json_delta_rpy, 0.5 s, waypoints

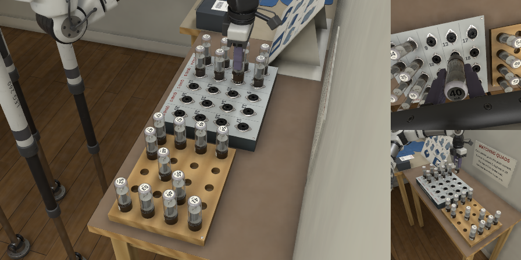R 718 38 215, 1 0 -100, 2 -100 0, 29. Base. Camera 879 -885 861, -21 69 -69, 96 28 -1

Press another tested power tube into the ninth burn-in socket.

{"arm": {"position": {"x": 38.2, "y": 70.5, "z": -53.3}, "rotation": {"roll": 0.9, "pitch": -0.2, "yaw": -1.7}, "grip": 0.18}, "base": {"forward": 0.0, "left": -0.1, "turn_left": 0.0}}
